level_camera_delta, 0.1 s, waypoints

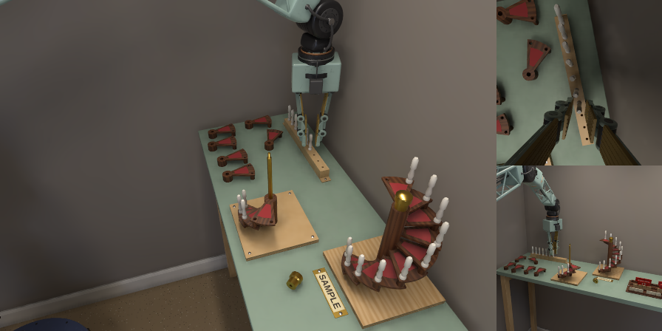R 148 576 829, 0 100 0, 100 0 -8, 26. Base. Camera 652, -4 63 78, 100 7 0

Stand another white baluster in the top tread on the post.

R500500500500500500474 B500500500
